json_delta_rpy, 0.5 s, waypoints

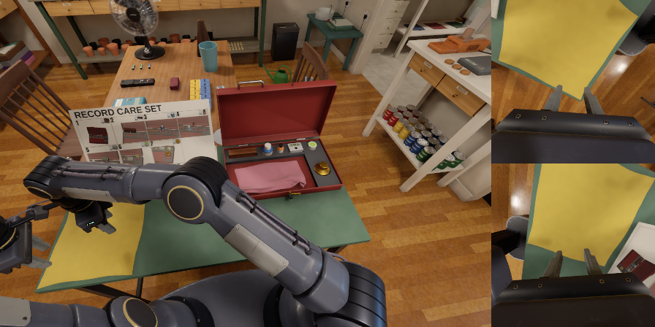R 348 337 94, 0 0 -100, 92 39 0, 41. L 281 482 90, 0 0 -100, -92 -40 0, 41. Base. Head -9 52. Camera 47 -8 675, 61 -9 -78, -15 -99 0

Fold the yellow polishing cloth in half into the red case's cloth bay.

{"right": {"position": {"x": 2.5, "y": -7.8, "z": -57.9}, "rotation": {"roll": -0.4, "pitch": 0.1, "yaw": -22.4}}, "left": {"position": {"x": 68.3, "y": 6.2, "z": -54.9}, "rotation": {"roll": -0.3, "pitch": 0.5, "yaw": -22.4}}, "base": {"forward": 0.0, "left": -0.2, "turn_left": 0.0}, "head": {"pan": -0.1, "tilt": 0.0}}
